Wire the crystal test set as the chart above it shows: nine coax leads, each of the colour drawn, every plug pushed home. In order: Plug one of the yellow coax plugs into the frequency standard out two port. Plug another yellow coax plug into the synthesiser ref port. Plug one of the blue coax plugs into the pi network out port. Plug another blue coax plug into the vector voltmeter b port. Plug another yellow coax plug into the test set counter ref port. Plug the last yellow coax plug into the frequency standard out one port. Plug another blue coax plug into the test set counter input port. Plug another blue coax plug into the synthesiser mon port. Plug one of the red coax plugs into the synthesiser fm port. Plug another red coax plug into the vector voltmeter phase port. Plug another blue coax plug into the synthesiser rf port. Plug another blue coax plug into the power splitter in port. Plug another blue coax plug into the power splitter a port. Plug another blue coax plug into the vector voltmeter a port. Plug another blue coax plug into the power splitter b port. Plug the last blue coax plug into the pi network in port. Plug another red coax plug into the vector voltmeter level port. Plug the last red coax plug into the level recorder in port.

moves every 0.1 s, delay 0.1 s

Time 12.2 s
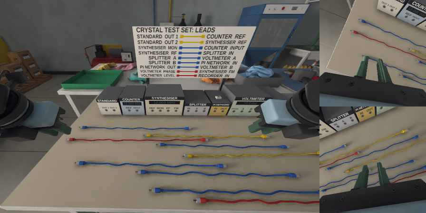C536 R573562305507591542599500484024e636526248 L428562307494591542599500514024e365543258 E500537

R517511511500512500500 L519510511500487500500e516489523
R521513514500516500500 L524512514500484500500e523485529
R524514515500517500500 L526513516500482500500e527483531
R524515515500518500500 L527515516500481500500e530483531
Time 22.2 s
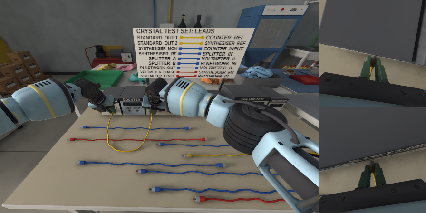C536 R491599374485590541598517498013e552547296 L434599376516590540599483498013e392544286 E500537

hold
R500501506 L500501505
R500500502502500500511 L500500501502500499511
R500500501 L500500500
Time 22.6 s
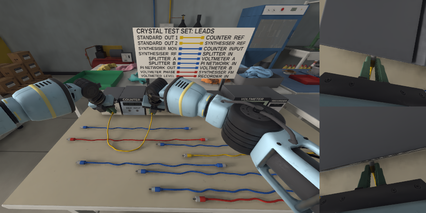C536 R491599374485590541599517498013e552546296 L434599376516590541599483498013e392544285 E500537

hold
hold
R500497498 L499498499
R502490495 L498490495
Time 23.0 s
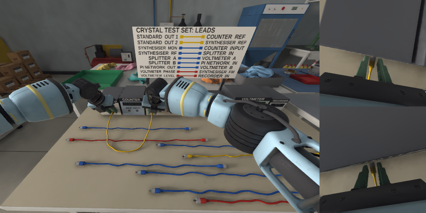C536 R491599373485589543599517498024e554546296 L434599375517589542598482498024e390544284 E500537

R505481491500501500500 L496481491500499501500e490487492
R510477485500505499500 L492477485500494501500e487482490
R515478480500510498500 L489478481500489502500e486484489
R518482479500515497500 L486483479500485503500
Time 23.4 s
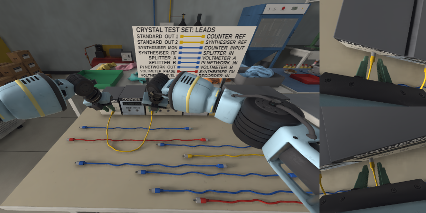C536 R493592369487589543598516495024e559541296 L432592371515589543599483502024e387539281 E500537

R520488479499518497500 L486488479499483503500
R520492481499518497500e511485498 L486492481499482503500
R520495482499518497500 L486495482499481503500
R519498482498518497500 L487498482499481503500
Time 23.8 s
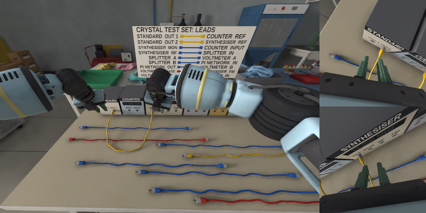C536 R502586360502590544595512471024e566534295 L426585362500590544596487526024e381534276 E500537

R518501482498519498500 L487500482498481502500
R518502482499519498500 L487502483498481501500
R518502483499518498500 L488503483499481501500
R517503483498518499500 L489503484499481502500e499496498
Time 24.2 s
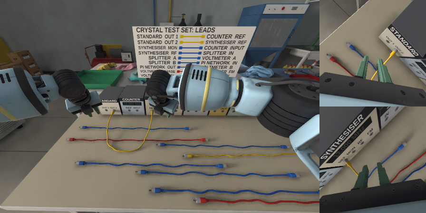C536 R510586352517590540583509445024e569532295 L420585354485590540585491552024e379533274 E500537

R517504483498519499500 L489504484498482502500e501495500
R517506484498519499500 L489504484498482501500
R517506484499518499500 L488505484499481501500
R516505483499518499500 L488506484499481501500
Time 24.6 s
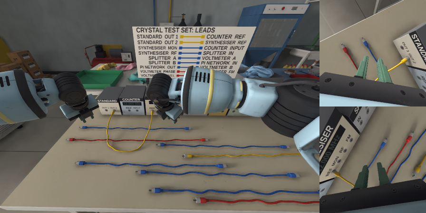C536 R517588344528591532565506424024e571532295 L415587347473591532567494574024e379532273 E500537

R516506483498518499500 L488506483498481501500
R517506484498518499500e507500499 L488505484498481501500
R517506484498519499500e506492498 L488505484498481501500
R516505484498519499500e506492498 L488505484499481500500
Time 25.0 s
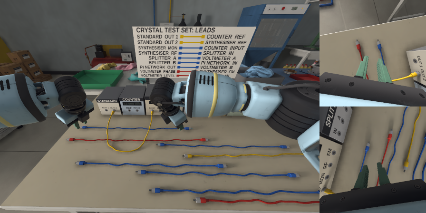C536 R525590337537591521542504409024e574533294 L410589340463591521543496590024e378533273 E500537

R516505484498518500500e508494498 L489506484499481500500e497503498
R517506484498518500500e506497500 L489506483498482501500e498502498
R516504485499517500500e509494497 L490504485498483501500e497501498
R513505487499514500500e509495497 L491505488498486500500e497502499
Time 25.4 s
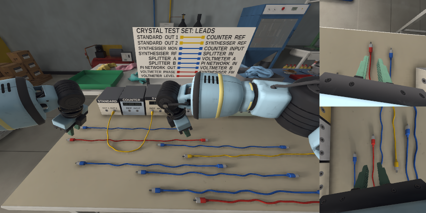C536 R532593330541591507515501401024e577531294 L405592333459591508516498599024e377534272 E500537

R509502491499510500500e505494498 L493502492499490500500
R504501495499505500500 L497501496500494500500
L499501498
hold
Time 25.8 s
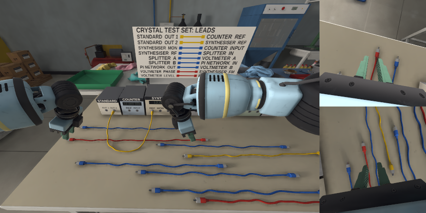C536 R536594325542591500499500400024e580528293 L402593329458591500499500600024e376534271 E500537

hold
hold
B500498500
B500495500
B500492500
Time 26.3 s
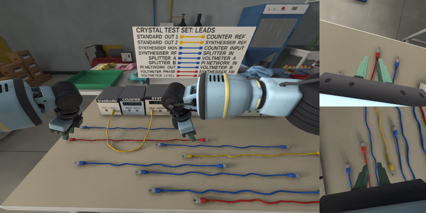C536 R536594325542591500499500400024e580528293 L402593329458591500499500600024e376534271 E500537

B500489500
B500485500
B500482500
B499480500
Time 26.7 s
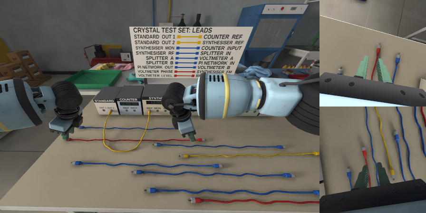C536 R536594325542591500499500400024e580528293 L402593329458591500499500600024e376534271 E500537

R501500500 B499477499
B500474499
B500472500
B499469500
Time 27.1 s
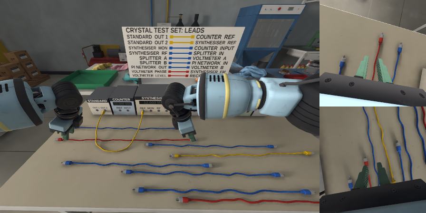C536 R536594325542591500499500400024e580528293 L402593329458591500499500600024e376534271 E500537

B499467500
B500466500
B500465500
B499463499
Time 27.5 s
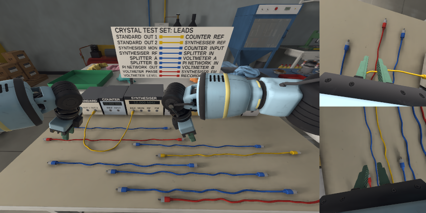C536 R536594325542591500499500400024e580528293 L402593329458591500499500600024e376534271 E500537

B499462499
B499462500
B500462500
B500461500
